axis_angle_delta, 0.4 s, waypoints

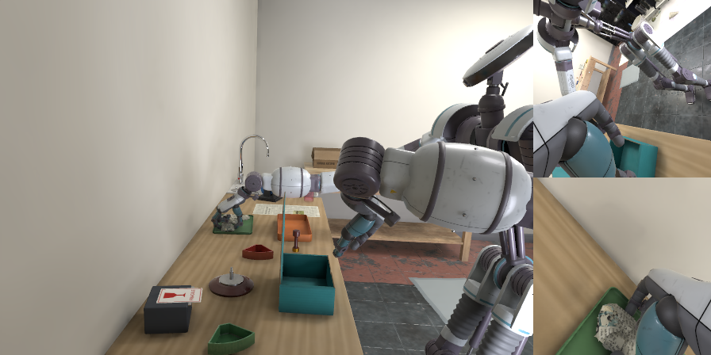R 924 -497 12, 2 -14 -99, 99 11 1, 35, tips 23 20 140, 23 96 141, 9 54 93. L 604 400 281, 31 -35 -88, 74 67 -1, 24, tips 21 -27 153, 22 -89 155, 9 -54 93. Base. Camera 829 1202 598, -5 -98 -20, -100 4 3

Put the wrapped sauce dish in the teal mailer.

right position: 0.0 0.0 0.0; rotation: 0.07 0.38 0.92 0.2; gripper: 2.9; thumb: 0.1 0.4 -0.3; index: 0.1 -0.5 -0.4; middle: 0.0 0.0 -0.1
left position: 0.1 -0.1 0.0; gripper: 2.4; thumb: 0.0 0.0 0.0; index: 0.0 0.0 0.0; middle: 0.0 0.0 -0.1
base: 0.0 0.0 0.0
